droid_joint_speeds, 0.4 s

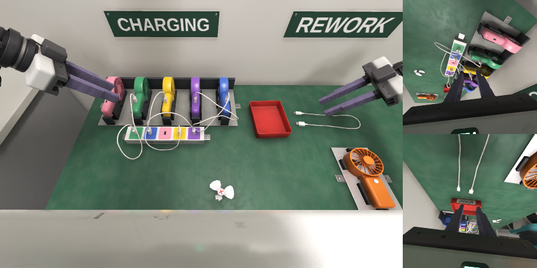R joints 66 58 -65 48 -61 93 -102, 509 -403 107, 1 67 -74, -100 2 0, 38. L joints 77 73 -74 109 -77 63 151, 487 250 191, 29 -50 -82, 87 50 0, 38. Torso joints 375. Base. Head 0 58. Camera 139 0 530, 53 0 -85, 0 -100 0

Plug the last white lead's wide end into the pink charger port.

[-0.16, -0.14, -0.01, -0.25, 0.00, -0.11, -0.23, 0.70, 0.00, 0.00, 0.00, 0.00, 0.00, 0.00, 0.00, 0.70, 0.000, 0.000, 0.000, 0.000, 0.00, 0.00]
